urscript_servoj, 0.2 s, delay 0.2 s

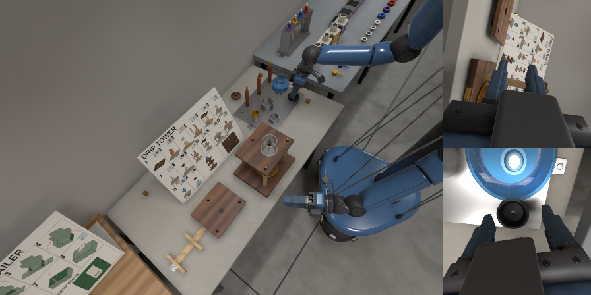R joints 8 1 84 -1 -75 8, 468 -272 52, 17 -5 -98, -26 -96 0, 72. L joints 27 -10 67 129 -36 -49, 497 315 100, 99 0 -13, 13 0 99, 30. Torso joints 763. Base. Camera 587 598 988, 18 -47 -86, -98 -15 -12
servoj([0.1313, 0.0091, 1.4738, -0.0240, -1.3099, 0.1401]) # right
rq_move(61) # right
servoj([0.4747, -0.1714, 1.1652, 2.2474, -0.6264, -0.8479]) # left
rq_move(174) # left
set_torso([0.763])
set_base([0.000, 0.000, 0.0000])

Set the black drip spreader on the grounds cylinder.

servoj([0.1133, 0.0088, 1.4607, -0.0281, -1.2967, 0.1580]) # right
set_base([0.000, 0.000, -0.0001])
